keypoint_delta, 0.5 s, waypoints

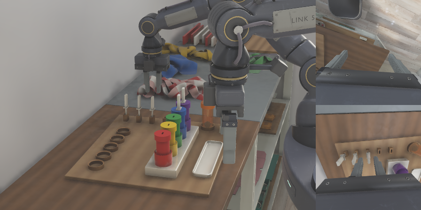R -31 623 1692, 0 100 0, 96 0 -27, 28. L 119 432 881, 0 100 0, -7 0 -100, 110. Base. Camera 758, -1 37 93, 100 2 0

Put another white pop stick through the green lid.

R495528489500499502500500502 L500500500500500500500500500 B500500500
